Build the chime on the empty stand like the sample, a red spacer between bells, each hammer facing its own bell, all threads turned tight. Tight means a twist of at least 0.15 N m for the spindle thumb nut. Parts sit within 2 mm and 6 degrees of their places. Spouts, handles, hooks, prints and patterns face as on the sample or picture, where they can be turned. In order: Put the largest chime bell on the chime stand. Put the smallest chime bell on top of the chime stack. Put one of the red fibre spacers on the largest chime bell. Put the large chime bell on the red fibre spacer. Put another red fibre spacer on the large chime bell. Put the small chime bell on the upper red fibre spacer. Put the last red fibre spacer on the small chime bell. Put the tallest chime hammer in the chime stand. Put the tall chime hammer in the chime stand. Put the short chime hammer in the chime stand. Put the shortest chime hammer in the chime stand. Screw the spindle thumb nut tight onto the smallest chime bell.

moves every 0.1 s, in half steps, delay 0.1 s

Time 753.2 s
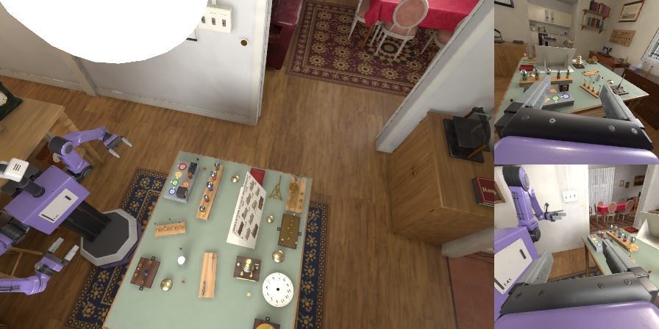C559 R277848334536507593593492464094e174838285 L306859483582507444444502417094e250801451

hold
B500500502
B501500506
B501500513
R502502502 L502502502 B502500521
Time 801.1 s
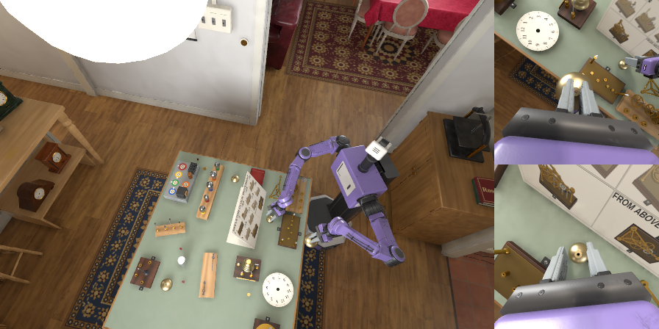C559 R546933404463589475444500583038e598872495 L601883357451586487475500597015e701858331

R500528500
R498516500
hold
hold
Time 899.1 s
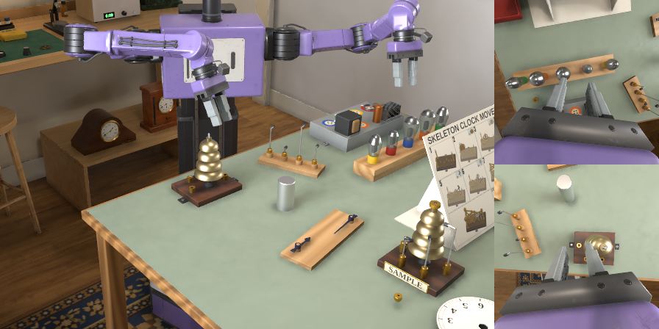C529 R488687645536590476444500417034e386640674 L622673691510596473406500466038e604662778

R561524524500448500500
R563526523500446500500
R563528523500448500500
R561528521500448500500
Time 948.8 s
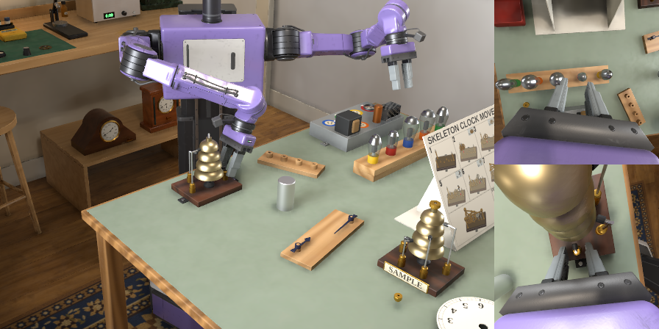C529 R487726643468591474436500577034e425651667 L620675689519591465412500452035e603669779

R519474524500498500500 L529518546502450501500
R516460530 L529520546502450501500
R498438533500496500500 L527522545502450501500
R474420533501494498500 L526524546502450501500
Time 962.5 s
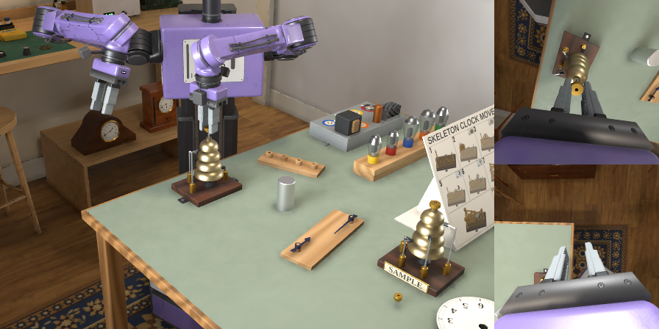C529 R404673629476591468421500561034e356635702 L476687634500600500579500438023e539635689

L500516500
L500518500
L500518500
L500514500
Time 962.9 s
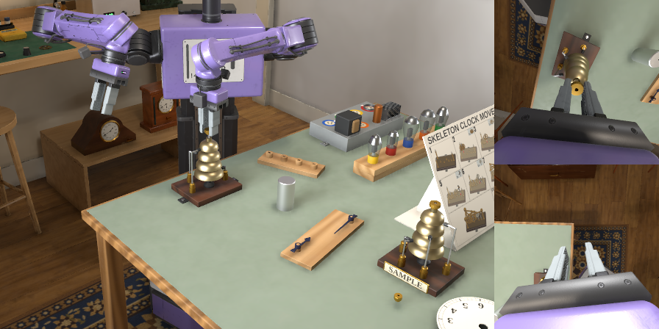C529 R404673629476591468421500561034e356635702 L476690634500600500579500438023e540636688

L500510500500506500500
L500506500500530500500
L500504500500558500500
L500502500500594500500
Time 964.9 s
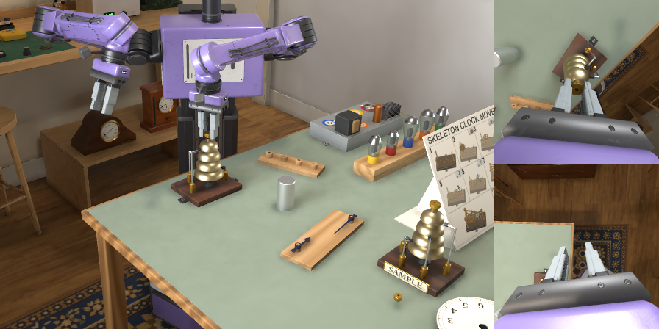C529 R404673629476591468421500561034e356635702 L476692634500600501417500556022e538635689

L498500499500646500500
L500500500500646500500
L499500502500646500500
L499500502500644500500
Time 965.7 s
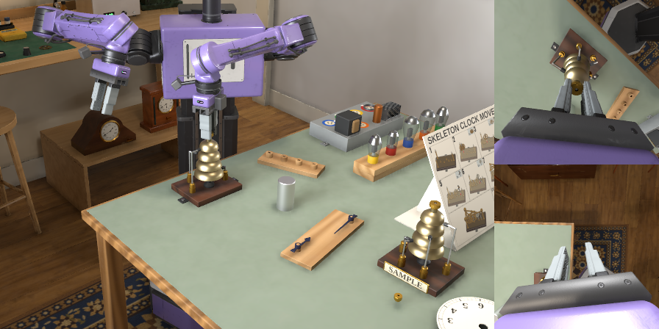C529 R404673628476591468421500561034e356635702 L476692634501600500557500582022e539634689

L500500500500642500500
L500500500500630500500
L500500500500610500500
L500500500500574500500
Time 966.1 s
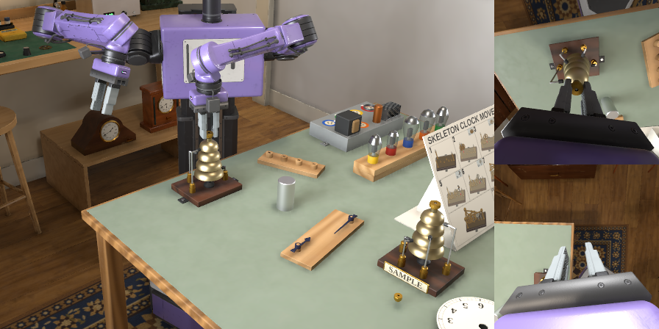C529 R404673629476591468421500561034e356635702 L476692634500600500596500529022e539634689

hold
L500500500500516500500
L500500500500506500500
hold
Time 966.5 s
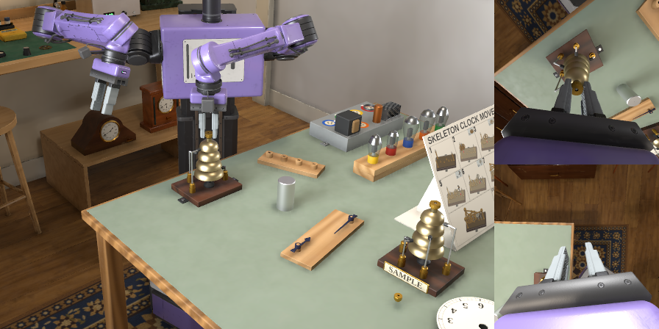C529 R404673629476591468421500561034e356635702 L476692634500600500600500497022e539634689

hold
hold
L499500502500500500511
hold
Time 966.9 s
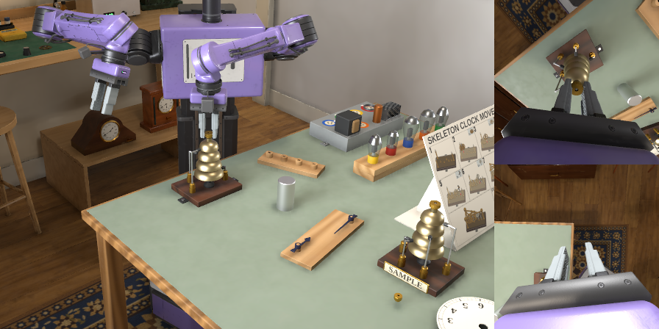C529 R404673629476591468421500561034e356635702 L476692634500600500600500496033e539634689

hold
hold
L502500501500484500500
L503500500500456500500
L501500498500422500500
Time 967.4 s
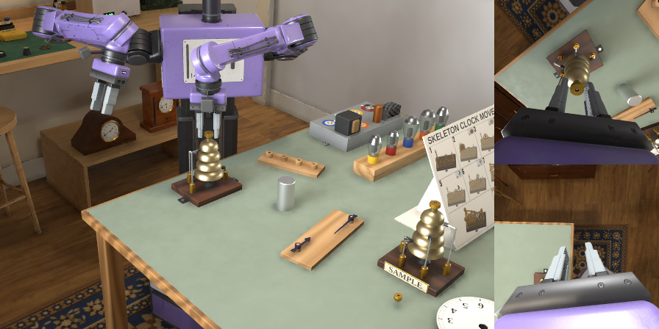C529 R404673629476591468421500561034e356635702 L476692634500600500600500500033e539634689

L500500500500390500500
L500502500500370500500
L500500500500360500500
L500500500500356500500
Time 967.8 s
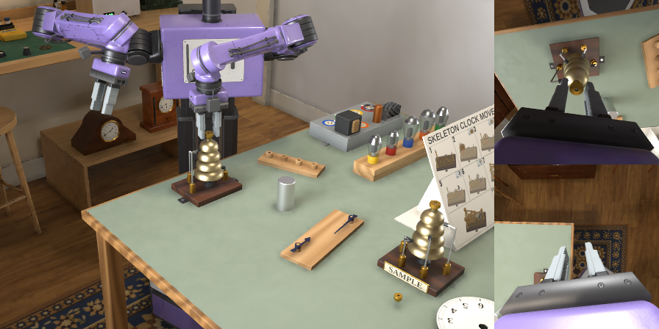C529 R404673629476591468421500561034e356635702 L476692634500600500584500555033e539634689

L500500500500354500500
L500500500500352500500
L500500500499352502500
L500500500499352502500e502496501
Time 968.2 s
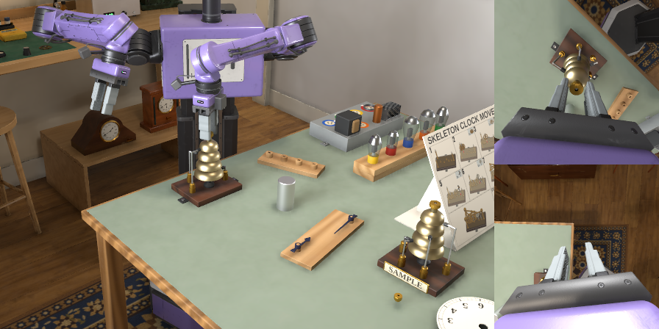C529 R404673629476591468421500561034e356635702 L476691634501600500519499598033e539634689

L502500501499352502500
L502500501500352500500
L500500500500354500500
L500500500500354500500
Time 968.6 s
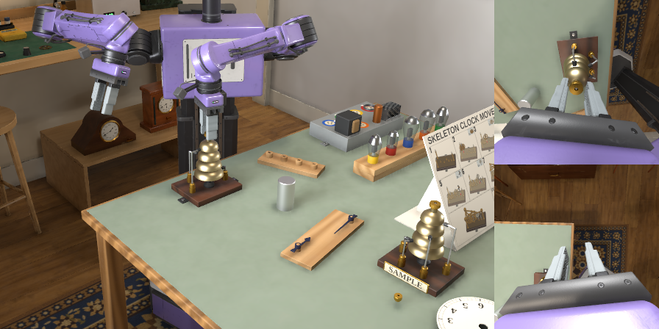C529 R404673629476591468421500561034e356635702 L476691634500600500442500582033e539634689

L500502500500354500500
L500502500500352500500
L500500500500352500500
L500500500500352500500
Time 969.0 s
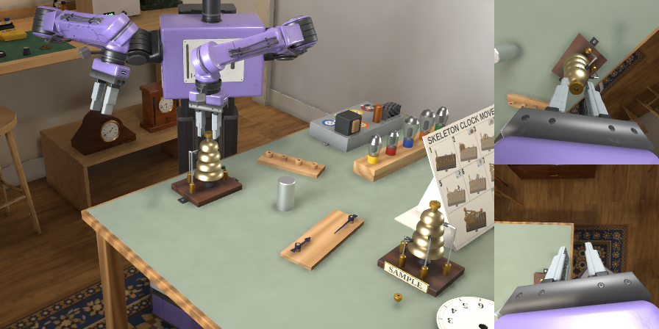C529 R404673629476591468421500561034e356635702 L476692634500600500401500515033e539635689

L500500500500352500500
L500500500500352500500
L500500500500354500500
L500500500500362500500
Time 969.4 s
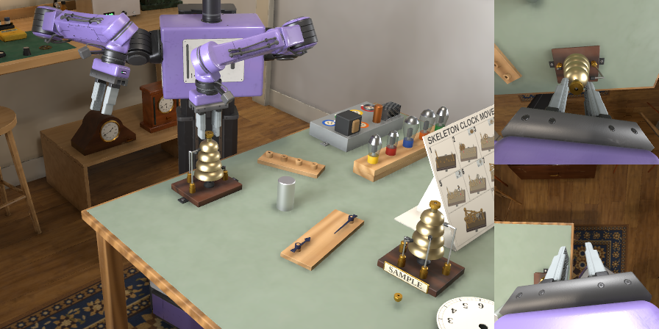C529 R404673629476591468421500561034e356635702 L476691634500600500421500439033e539635689

L502500501500376500500
L502500501500406500500
L502502501500442500500
L500502500
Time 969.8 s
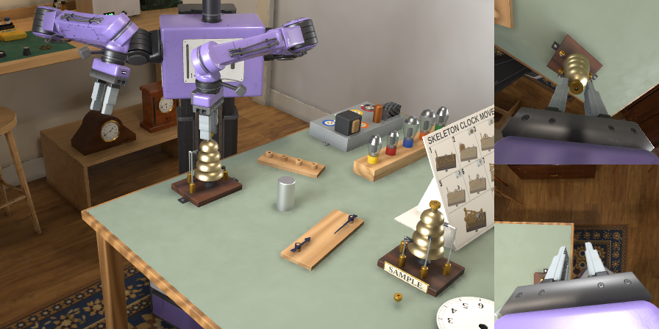C529 R404673629476591468421500561034e356635702 L476691634500600500473500404033e539636688

hold
L500500500500498500467
hold
hold
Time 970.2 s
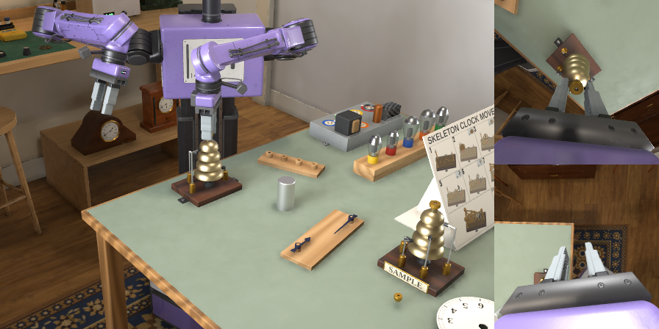C529 R404673629476591468421500561034e356635702 L476691634500600500480500402023e539636688

hold
L500500500500516500500
L500500500500542500500
L500500500500574500500
L500500500500604500500
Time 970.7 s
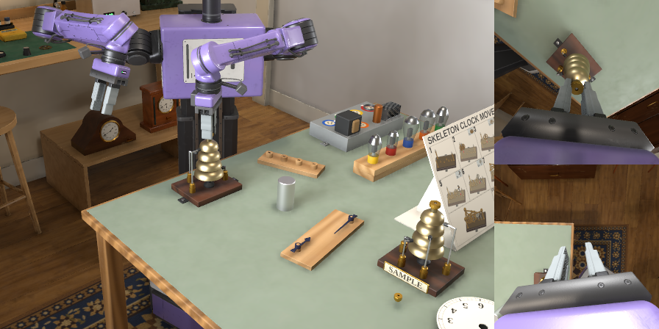C529 R404673629476591468421500561034e356635702 L476691634500600500469500405022e539636688

L500500500500624500500
L500500500500634500500
L500500500500638500500
L500500500500638500500
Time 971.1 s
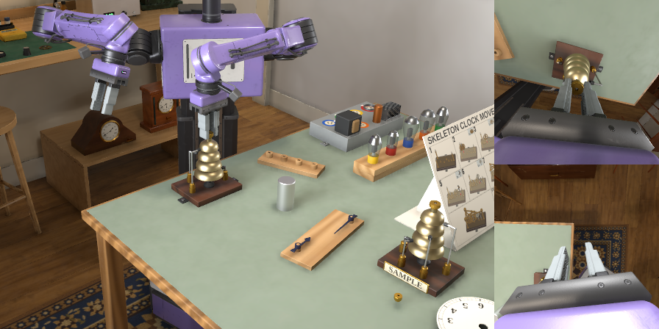C529 R404673629476591468421500561034e356635702 L476691634500600500423500436022e539635689

L500500500500640500500
L500500500500640500500
L500500500500640500500
L500500500500640500500
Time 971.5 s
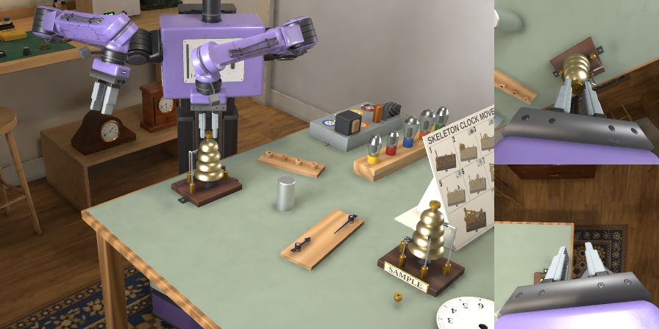C529 R404673629476591468421500561034e356635702 L476692634500600500401500517022e539635689

L500500500500640500500
L500500500500640500500
L500500500500640500500
L500500500500640500500
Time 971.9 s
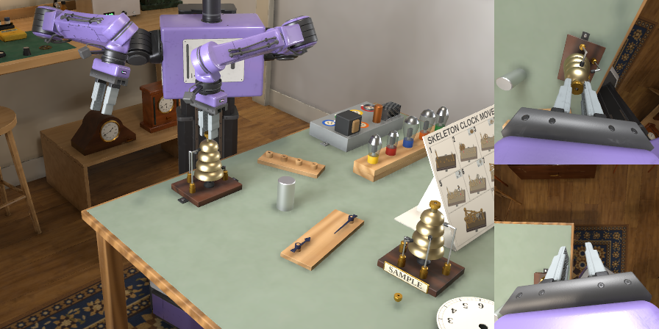C529 R404673629476591468421500561034e356635702 L476692634500600500440500580022e539634689

L500500500500638500500
L500500500500638500500
L500500500500640500500
L500500500500640500500
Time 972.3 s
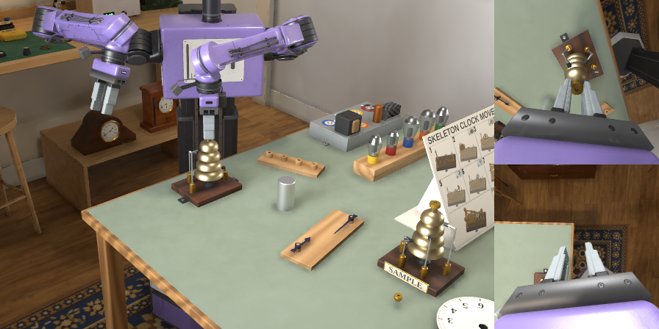C529 R404673629476591468421500561034e356635702 L476692634500600500512500599022e539634689

L500500500500640500500
L500500500500640500500
L500500500500640500500
L500500500501640498500
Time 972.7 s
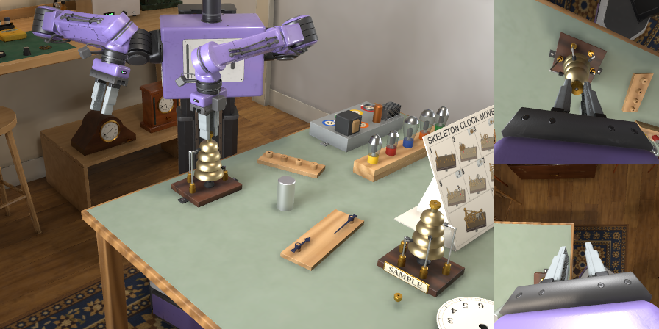C529 R404673629476591468421500561034e356635702 L476692634500600500578500563022e539634689

L500500500501632498500
L500500500500618500500
L500500500500588500500
L500500500500554500500
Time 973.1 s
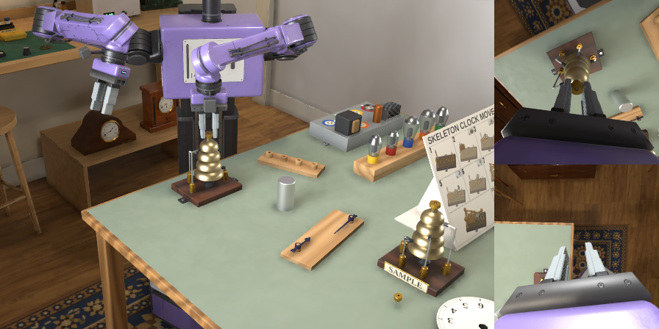C529 R404673629476591468421500561034e356635702 L476692634500600500600500498022e539634689

hold
hold
hold
hold
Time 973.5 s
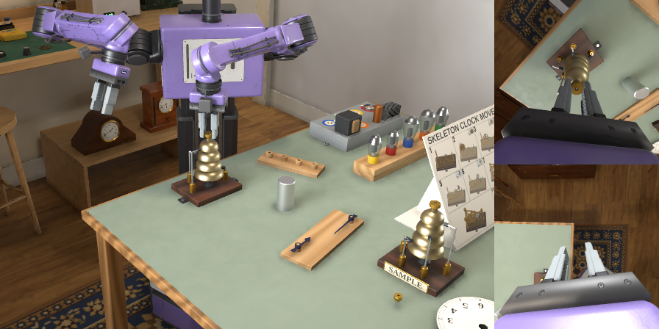C529 R404673629476591468421500561034e356635702 L476692634500600500598500482022e539634689

L500500500500500500511
hold
hold
hold
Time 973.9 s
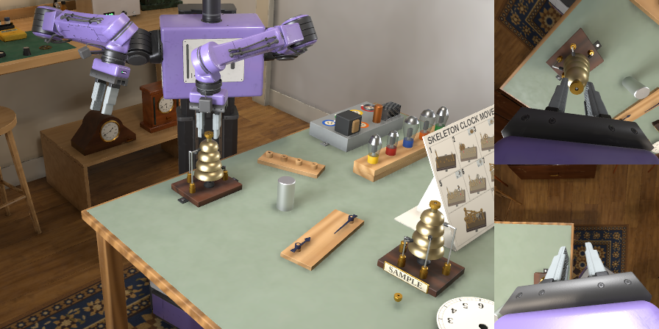C529 R404673629476591468421500561034e356635702 L476692634500600500598500482033e539634689

L500500500500496500500
L500500500500472500500
L500500500500444500500
L502500501500410500500
L502502501500386500500
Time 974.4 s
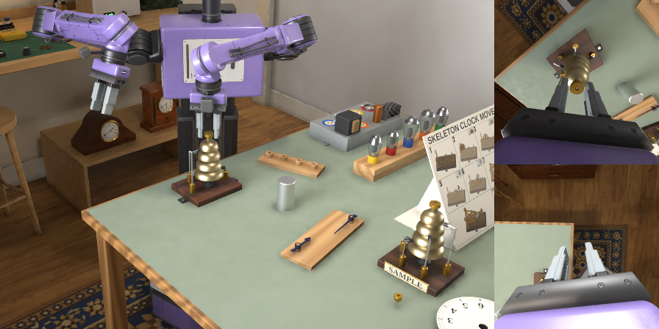C529 R404673629476591468421500561034e356635702 L476691633500600500600500506033e538634689

L502502501500370500500
L500500500500364500500
L500500500500360500500
L500500500500360500500
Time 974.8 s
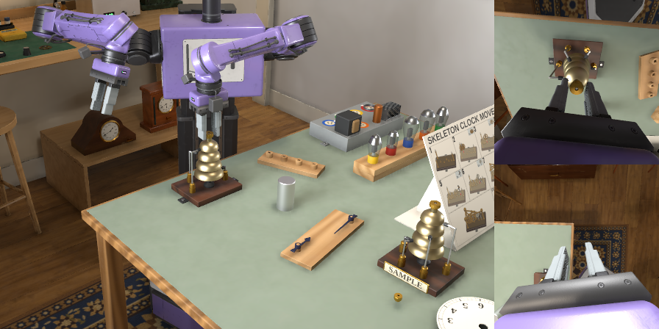C529 R404673629476591468421500561034e356635702 L476692633500600500571500570033e539634689

L499500502500360500500
L500500500500360500500
L500500500500360500500e500496503
L502502501500360500500
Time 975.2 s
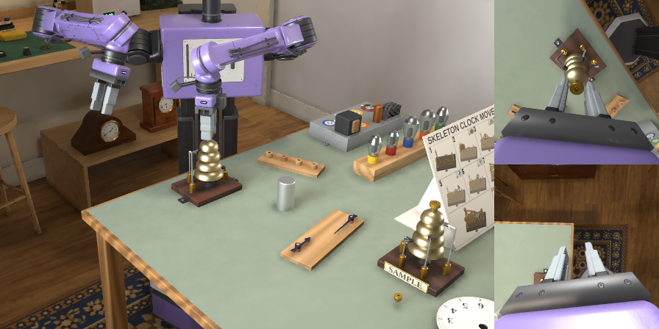C529 R404673629476591468421500561034e356635702 L476691634500600501503499600033e539635689

L502502501498360499500
L500500500500360500500
L500500500500360500500
L500500500499360502500
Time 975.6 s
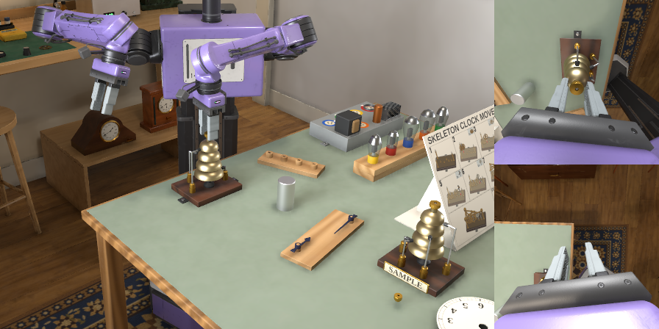C529 R404673629476591468421500561034e356635702 L476692634500600500440500580033e539634689

L500500500500360500500
L500500500500360500500
L500500500500360500500
L500502500500360500500
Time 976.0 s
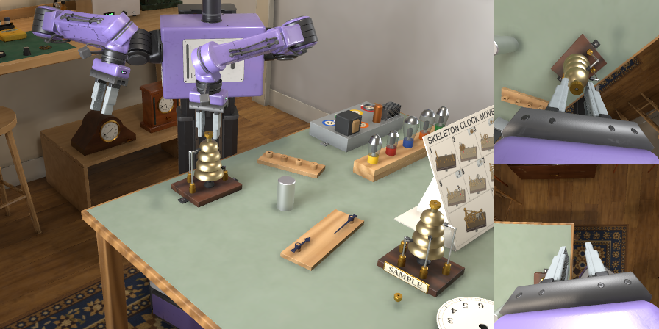C529 R404673629476591468421500561034e356635702 L476691634500600500400500506033e539635689

L502502501500362500500
L502502501500362500500
L499500502500360500500
L500500500500362500500
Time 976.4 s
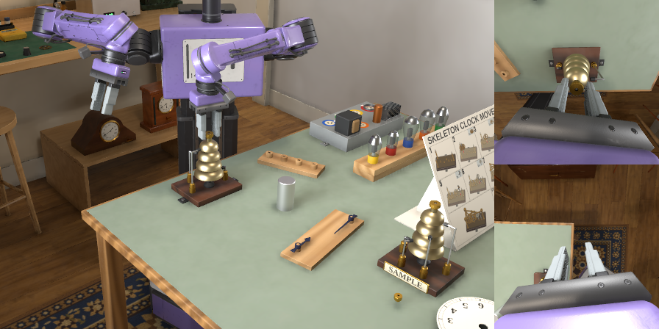C529 R404673629476591468421500561034e356635702 L476692634500600500423500436033e539635689

L500500500500374500500
L500500500500394500500
L500500500500428500500
hold
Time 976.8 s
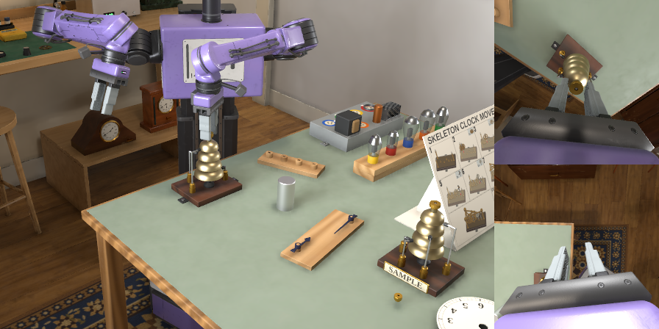C529 R404673629476591468421500561034e356635702 L476692634500600500474500403033e539636688

hold
L500500500500496500467
hold
hold
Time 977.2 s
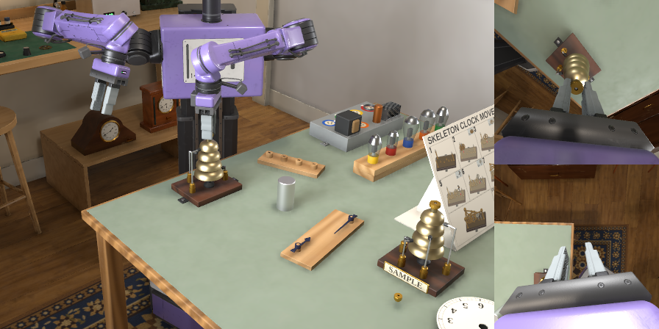C529 R404673629476591468421500561034e356635702 L476691634500600500481500402022e539636688

hold
L500502500500506500500
L500502500500528500500
L500502500500556500500
L500502500500590500500
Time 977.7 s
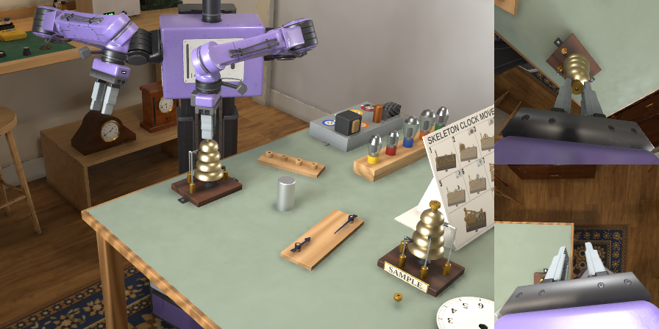C529 R404673629476591468421500561034e356635702 L476691634500600500477500403022e539636688

L500502500500614500500
L500502500500630500500
L500502500500636500500
L500502500500640500500
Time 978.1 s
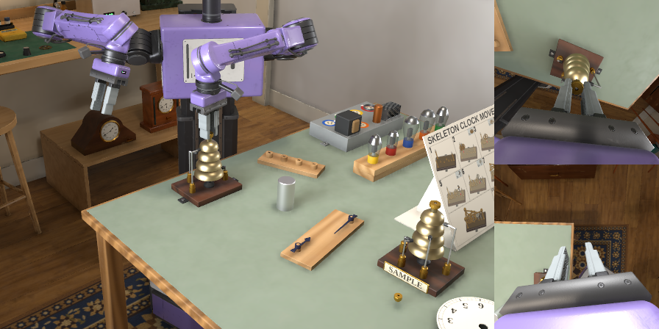C529 R404673629476591468421500561034e356635702 L476692634500600500424500436022e539635688

L500502500500640500500
L500502500500640500500
L500502500500640500500
L500502500500640500500
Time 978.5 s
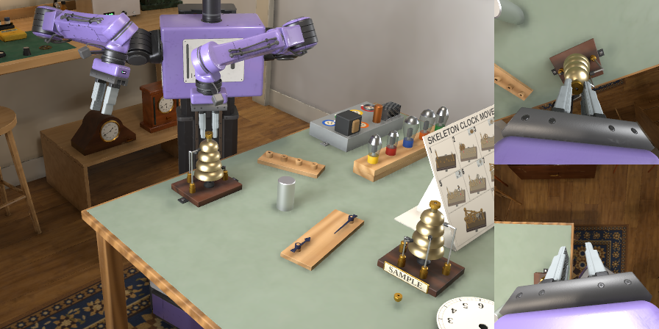C529 R404673629476591468421500561034e356635702 L476692634500600500400500506022e539635689

L500502500500640500500
L500502500500640500500
L500502500500640500500
L500502500500640500500
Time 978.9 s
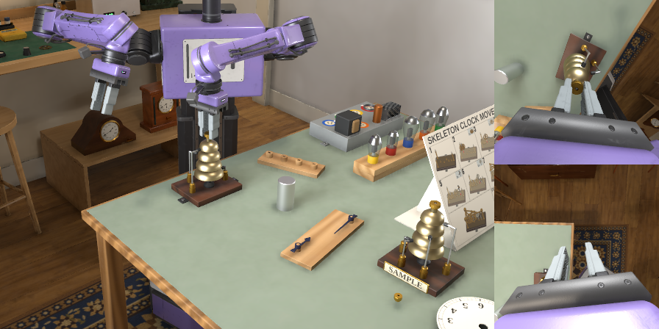C529 R404673629476591468421500561034e356635702 L476692634500600500432500574022e539635689

L500502500500640500500
L500502500500638500500
L500502500500638500500
L500502500500640500500
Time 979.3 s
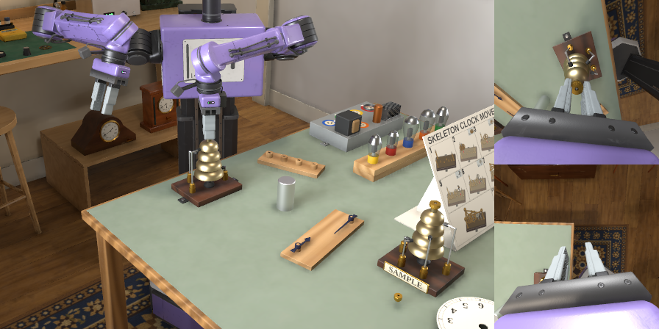C529 R404673629476591468421500561034e356635702 L476692634500600500502500600022e539634689

L500502500500640500500
L500502500500640500500
L500502500500640500500
L500502500500640500500
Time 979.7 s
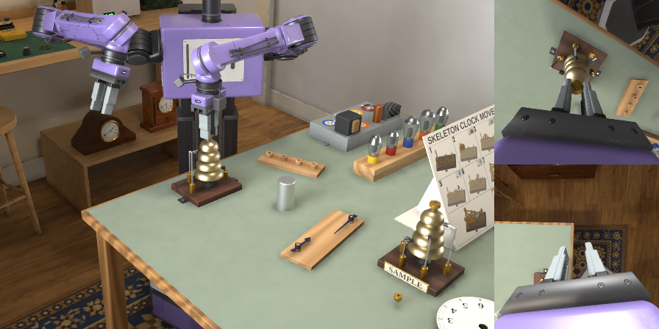C529 R404673629476591468421500561034e356635702 L476692634500600500571500571022e539634689

L500502500500638500500
L500502500500624500500
L500502500500606500500
L500502500500572500500
